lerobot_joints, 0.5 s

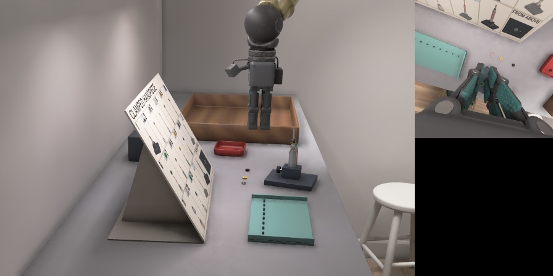R joints 138 41 27 112 -63 -57 56, 688 -295 173, 0 0 -100, -23 -97 0, 12. Torso joints 646. Camera 1080 919 497, -21 -94 -28, -98 21 2
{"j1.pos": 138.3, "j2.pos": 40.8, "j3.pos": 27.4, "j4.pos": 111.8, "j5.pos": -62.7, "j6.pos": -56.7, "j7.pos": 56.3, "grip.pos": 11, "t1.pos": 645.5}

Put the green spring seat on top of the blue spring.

{"j1.pos": 145.2, "j2.pos": 45.9, "j3.pos": 22.5, "j4.pos": 120.7, "j5.pos": -66.3, "j6.pos": -57.0, "j7.pos": 59.1, "grip.pos": 8, "t1.pos": 646.0}
